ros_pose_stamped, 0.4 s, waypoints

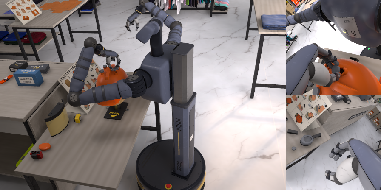R 512 -460 327, 0 0 -100, 76 64 0, 33, tips 15 23 124, 24 70 125, 7 71 125, -10 40 66, -21 40 59. L 283 117 344, -1 -4 -100, 43 90 -4, 15, tips 14 -31 124, 24 -60 125, 6 -62 125, -11 -43 56, -22 -42 51. Base. Camera -665 1247 1163, 46 -67 -58, -86 -50 -9
right_pose: {position: {x: 0.5118, y: -0.4595, z: 0.3268}, orientation: {x: -0.421, y: -0.907, z: 0.001, w: 0.000}}
right_gripper: {position: 0.0327}
right_thumb: {thumb_x: 0.0154, thumb_y: 0.0228, thumb_z: 0.1244}
right_index: {index_x: 0.0241, index_y: 0.0704, index_z: 0.1250}
right_middle: {middle_x: 0.0065, middle_y: 0.0707, middle_z: 0.1248}
right_ring: {ring_x: -0.0102, ring_y: 0.0401, ring_z: 0.0658}
right_little: {little_x: -0.0212, little_y: 0.0395, little_z: 0.0594}
left_pose: {position: {x: 0.2834, y: 0.1171, z: 0.3442}, orientation: {x: -0.220, y: -0.975, z: 0.019, w: 0.001}}
left_gripper: {position: 0.0148}
left_thumb: {thumb_x: 0.0144, thumb_y: -0.0313, thumb_z: 0.1244}
left_index: {index_x: 0.0244, index_y: -0.0601, index_z: 0.1253}
left_middle: {middle_x: 0.0059, middle_y: -0.0623, middle_z: 0.1251}
left_ring: {ring_x: -0.0106, ring_y: -0.0428, ring_z: 0.0557}
left_little: {little_x: -0.0220, little_y: -0.0417, little_z: 0.0510}
base: {forward: 0.0000, left: 0.0000, turn_left: 0.000}

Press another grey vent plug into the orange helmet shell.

right_pose: {position: {x: 0.5118, y: -0.4589, z: 0.3271}, orientation: {x: -0.421, y: -0.907, z: 0.001, w: 0.000}}
right_gripper: {position: 0.0324}
right_thumb: {thumb_x: 0.0155, thumb_y: 0.0225, thumb_z: 0.1244}
right_ring: {ring_x: -0.0102, ring_y: 0.0400, ring_z: 0.0658}
right_little: {little_x: -0.0209, little_y: 0.0396, little_z: 0.0595}
left_pose: {position: {x: 0.2796, y: 0.1206, z: 0.3411}, orientation: {x: -0.219, y: -0.975, z: 0.020, w: 0.001}}
left_gripper: {position: 0.0001}
left_thumb: {thumb_x: 0.0163, thumb_y: -0.0455, thumb_z: 0.1203}
left_index: {index_x: 0.0226, index_y: -0.0521, index_z: 0.1233}
left_middle: {middle_x: 0.0057, middle_y: -0.0559, middle_z: 0.1227}
left_ring: {ring_x: -0.0108, ring_y: -0.0431, ring_z: 0.0553}
left_little: {little_x: -0.0216, little_y: -0.0417, little_z: 0.0511}
